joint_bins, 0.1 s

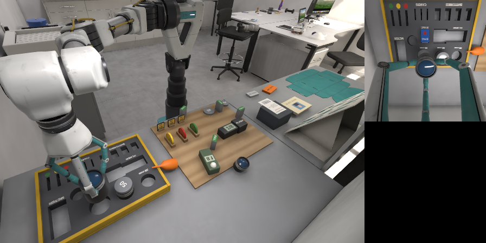R joints 92 57 -76 57 82 -100 -63, 624 -620 162, -1 0 -100, 47 88 0, 51, tips 0 -30 198, 29 18 199, -27 18 199. Torso joints 317. Base. Camera 955 -567 598, -63 42 -65, 51 86 5

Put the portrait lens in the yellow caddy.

124 128 128 128 128 132 128 53 128 128 128 128 128 128 128 128 128 128 128 128 128
